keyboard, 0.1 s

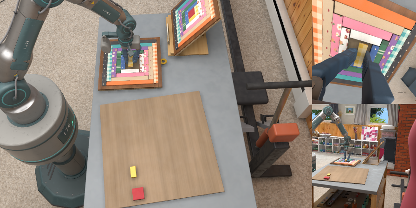R -172 1114 857, -5 100 0, -100 -5 -3, 20. Base. Camera 1163, -3 88 48, 100 4 0

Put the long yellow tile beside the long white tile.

> d2 f3 x6
